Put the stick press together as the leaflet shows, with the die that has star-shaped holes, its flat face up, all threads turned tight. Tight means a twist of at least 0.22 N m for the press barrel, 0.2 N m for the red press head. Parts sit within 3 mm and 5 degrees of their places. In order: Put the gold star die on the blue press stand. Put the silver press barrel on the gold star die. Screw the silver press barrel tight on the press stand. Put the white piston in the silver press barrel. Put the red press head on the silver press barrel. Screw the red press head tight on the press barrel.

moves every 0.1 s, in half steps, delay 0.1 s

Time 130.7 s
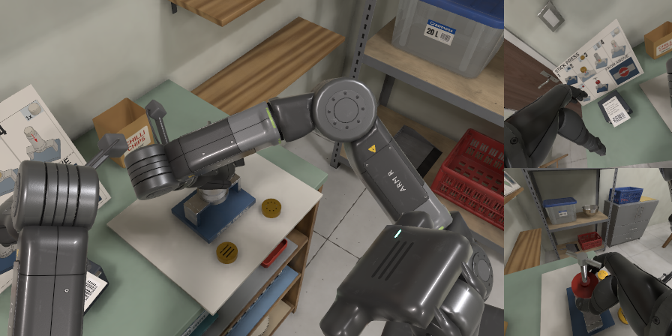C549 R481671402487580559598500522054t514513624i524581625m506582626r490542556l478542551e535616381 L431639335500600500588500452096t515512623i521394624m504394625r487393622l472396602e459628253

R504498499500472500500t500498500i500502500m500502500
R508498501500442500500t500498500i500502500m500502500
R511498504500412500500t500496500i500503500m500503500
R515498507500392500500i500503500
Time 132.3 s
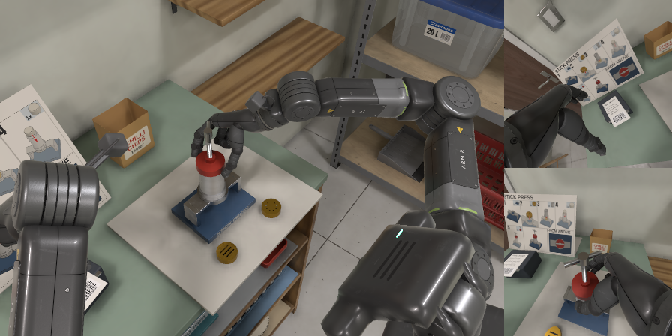C549 R482671403464580453422501562064t515507624i524586625m506586626r490540566l478539559e596648419 L431639335500600500588500452096t515512623i521394624m504394625r487393622l472396602e459628253

R492496499499432502500e442526510
R494498498499444502500
R499498497499466502500
R501496496
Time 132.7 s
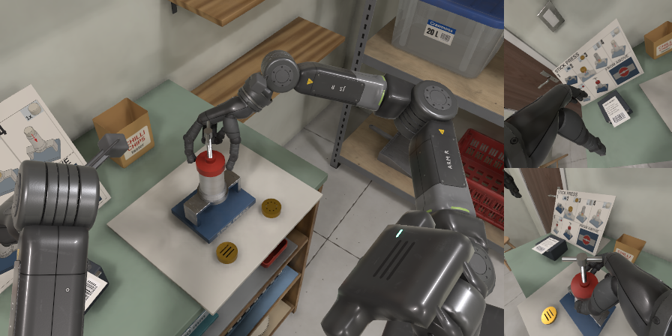C549 R481671404487580441402500521064t515507624i524586625m506586626r490540566l478539559e587652421 L431639335500600500588500452096t515512623i521394624m504394625r487393622l472396602e459629253

hold
R501496496502500501500
hold
Rt500505500i500495500m500495499
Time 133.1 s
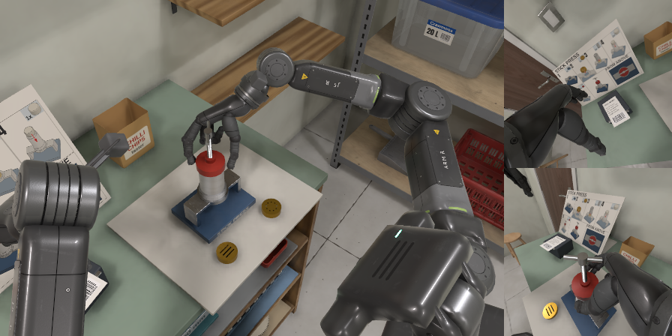C549 R481670404491580440401500515064t515507624i524586625m506586626r490540566l478539559e585652421 L432639335500600500588500452096t515512623i521394624m504394625r487393622l472396602e459628253

R501498498
R501498498501502498500t500505500i500495500m500495500
Rt500499500i500495500m500495500
R501498496500504500500t500502500i499499500m500499500
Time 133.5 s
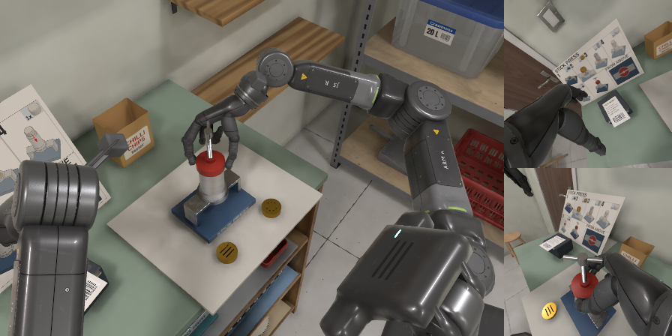C549 R481670404491580441401500515057t515511624i524582625m506582625r490540566l478539559e585652421 L431639335500600500588500452096t515512623i521394624m504394625r487393622l472396602e459628253

R503498497500508500500t500509500i499496500m500497499r500500499l501500499
R505498497500524500500t501516499i499494500m500495499r500500497l501500497
R508498496500546500500t501517498i499493499m500493498
R510498495500566500500t502517498i499491499m500492499r500500497
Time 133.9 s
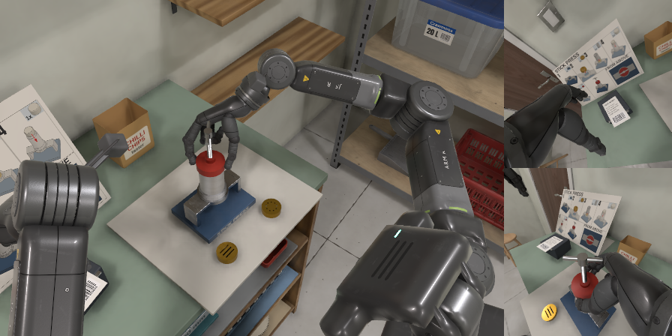C549 R481671404487580441402501522055t515512625i524581625m506581625r490540565l479539558e587652421 L431639335500600500588500452096t515512623i521394624m504394625r487393622l472396602e459628253

R511498493500576500500m500492499r500500497l501501498
R509498492500580500500i499490499m500491499l501501498
R508498490500584500500r500500497l500501498e506474494
R506498489501586498500e477464494
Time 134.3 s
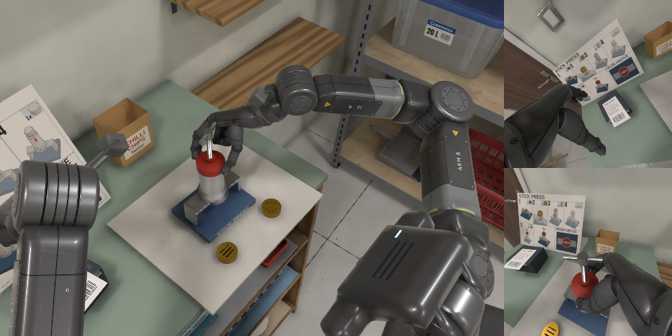C549 R481671403462580453423500563054t515513624i524581625m506582625r490540561l479540555e596651420 L431639335500600500588500452096t515512623i521394624m504394625r487393622l472396602e459628253

R504496487501590498500t501516498r500500497l500500498e448464498
R504498487500600500500e412452492
R503498484500610500500r499501498l500501498e377428477
R499496483500620500500e349406455
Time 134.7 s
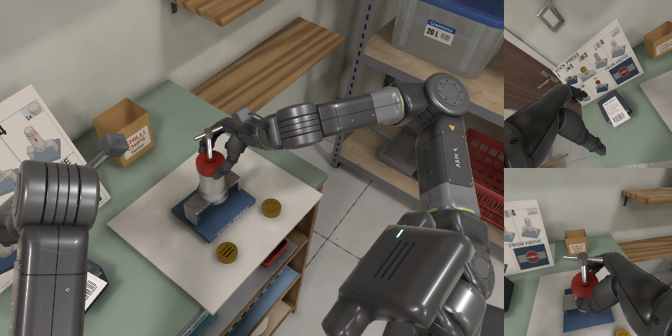C549 R482671403443580482470501595053t515513624i524581625m506581625r491540558l479540553e588644419 L431639335500600500588500452096t515512623i521394624m504394625r487393622l472396602e459628253

R497498482500620500500e340400429
R495498484501620498500i499491499r500501499l500501499e346390397
R494498485501620498500e358390369
R492496487501612498500e375418368
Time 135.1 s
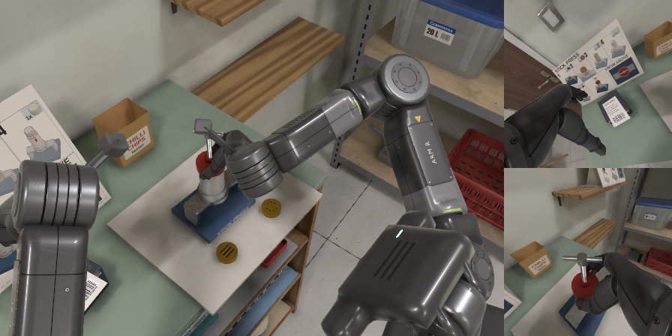C549 R482671402446580527546501589053t514513624i524581625m506581625r490541557l478542552e561626407 L431639335500600500588500452096t515512623i521394624m504394625r487393622l472396602e459628254

R491496489500604500500t503516498r500501499e392458387
R492496491498584499500e412494421
R494498494498562499500e435510449
R497496495498536499500e463510473
